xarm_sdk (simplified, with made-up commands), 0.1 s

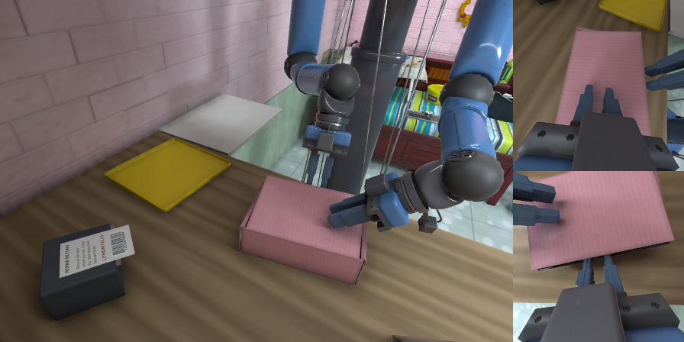R 447 -70 898, 42 1 -91, 1 -100 0, 20. L 548 -11 909, 1 -75 -66, -100 -1 0, 20. Base. Camera 992 -31 1300, -77 -26 -58, -35 93 5
right.set_servo_cartesian([446.6, -69.7, 898.4, 180.0, -24.8, 0.8])
right.set_gripper_position(184)
left.set_servo_cartesian([547.9, -11.4, 908.5, 179.8, -48.9, -89.2])
left.set_gripper_position(183)
base.move(0.0, 0.0, 0.0)

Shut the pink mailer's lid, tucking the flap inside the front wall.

right.set_servo_cartesian([434.9, -71.7, 904.1, 180.0, -24.8, 1.8])
left.set_servo_cartesian([548.2, -11.7, 907.2, 179.9, -48.8, -89.3])
left.set_gripper_position(184)
base.move(0.0, -0.1, 0.0)
